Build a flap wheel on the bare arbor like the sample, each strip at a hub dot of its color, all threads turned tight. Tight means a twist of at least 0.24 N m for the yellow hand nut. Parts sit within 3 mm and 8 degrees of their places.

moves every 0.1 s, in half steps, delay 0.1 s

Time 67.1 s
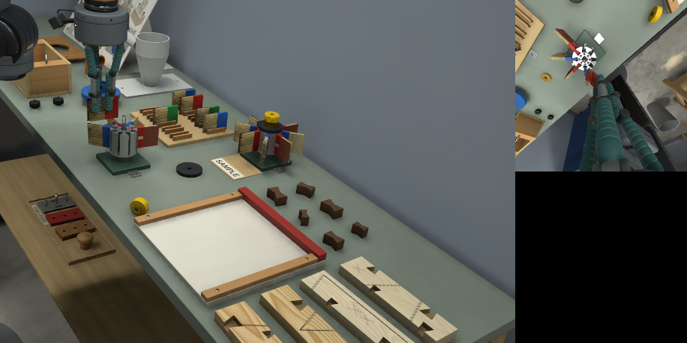C528 R436634556500600501557501418015e383533559

hold
hold
hold
R502504500
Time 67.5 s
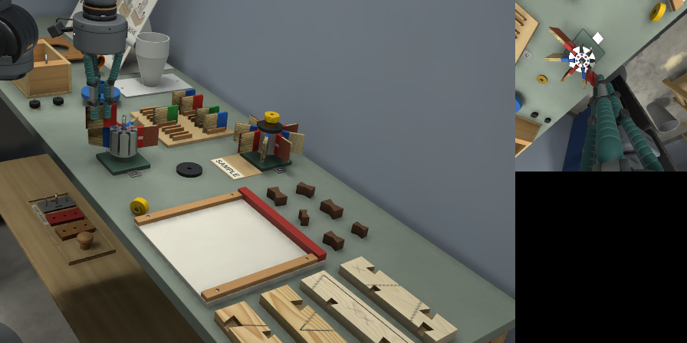C528 R435638555500600500557500418015e385533559

R502510500
R502514500
R502514500e509500511
R500516500e512500513
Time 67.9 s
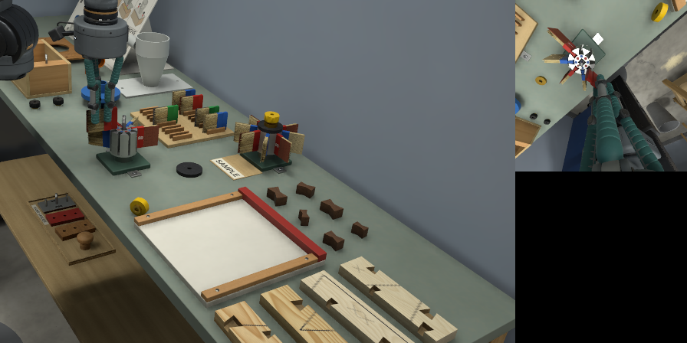C528 R435640555499600500557501418015e387533559

R500520502e513500510
R502530502e521502509
R502538500e529504508
R500540500e531504506
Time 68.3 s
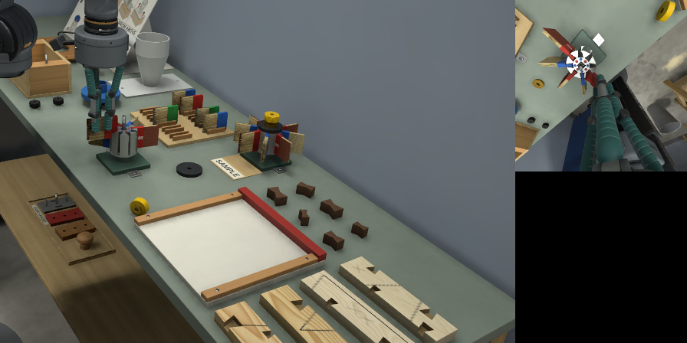C528 R436646555499600500557501418015e391533561

R500536500e529504506
R500528500
R500520500
R500510500
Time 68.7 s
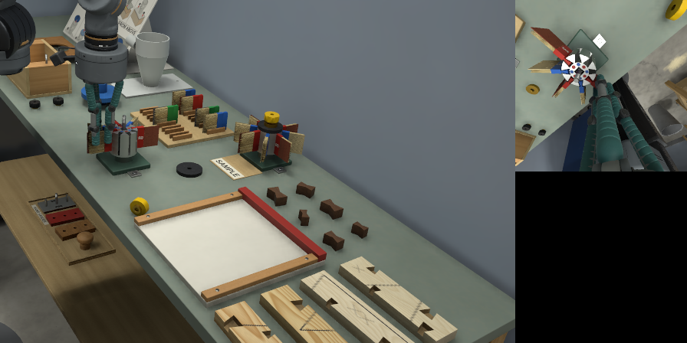C528 R436653555499600500557501418015e398534562

hold
hold
hold
R500500500500500500510
hold
